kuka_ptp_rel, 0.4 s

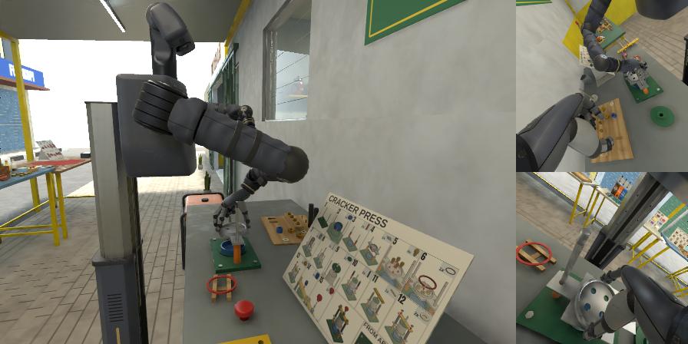R joints 68 5 -103 96 -76 83 89, 255 30 109, -1 -9 -100, -100 -4 2, 93, tips 15 -9 124, 23 99 127, 6 99 126, -10 43 56, -22 42 51. L joints 21 99 -22 118 129 -65 -61, 370 338 332, 0 0 -100, -22 98 0, 23, tips 15 -21 124, 15 -73 126, 6 -43 74, -10 -40 66, -21 -39 60. Torso joints 849. Base. Camera 162 -871 466, 20 97 -17, 98 -20 1

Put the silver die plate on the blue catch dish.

R: PTP_REL {A1 0.00, A2 -0.02, A3 0.01, A4 -0.05, A5 0.02, A6 0.02, A7 -0.03}
R: GRIP(96.0)
R: SET_thumb({thumb_x 0.6, thumb_y -4.1, thumb_z -1.5})
R: SET_middle({middle_x -0.1, middle_y 3.9, middle_z -0.1})
L: PTP_REL {A1 -0.03, A2 -0.07, A3 0.06, A4 -0.05, A5 -0.04, A6 -0.07, A7 0.03}
L: GRIP(22.4)
